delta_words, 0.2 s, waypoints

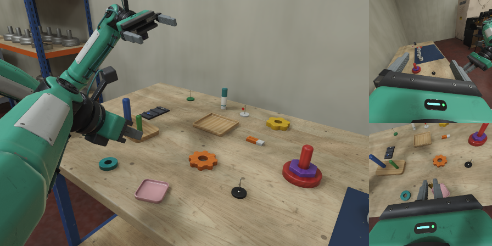R -118 296 538, 48 61 63, 80 0 -61, 14. L -78 95 763, 66 7 -75, -73 31 -61, 110. Base. Camera 474, 0 45 89, 100 0 0

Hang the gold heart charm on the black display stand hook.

R right 0 tipaway 0 close 2 L left 1 tipaway 0 B529460526
